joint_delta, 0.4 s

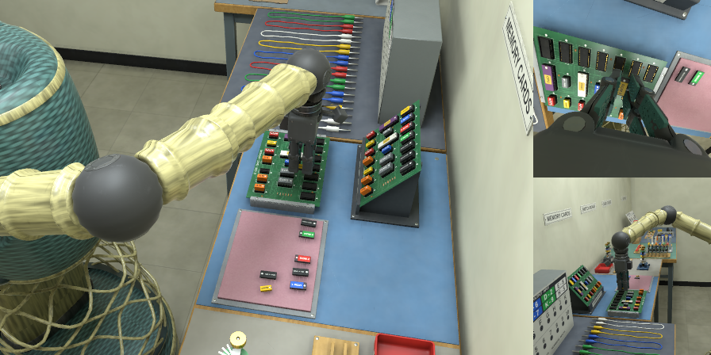R joints 115 -6 83 90 116 81 72, 546 346 76, -1 -1 -100, 35 -94 1, 15. Torso joints 468. Camera 989 -457 911, -40 60 -69, 83 55 0

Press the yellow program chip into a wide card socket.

R493390516386500512490485
